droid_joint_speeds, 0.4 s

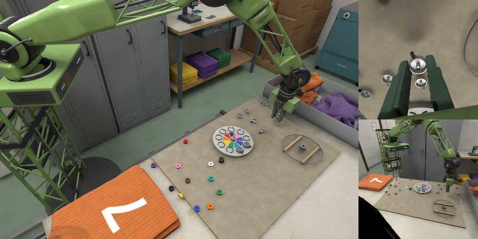R joints 4 71 68 0 41 -37, 1066 -65 59, 1 0 -100, 55 -83 0, 23. Torso joints 849. Base. Camera 580 -760 741, 4 73 -68, 100 -6 -1

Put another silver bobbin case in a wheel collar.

[0.13, -0.23, 0.67, -0.01, -0.44, 0.89, 0.83, 0.000, 0.000, 0.000, 0.000]
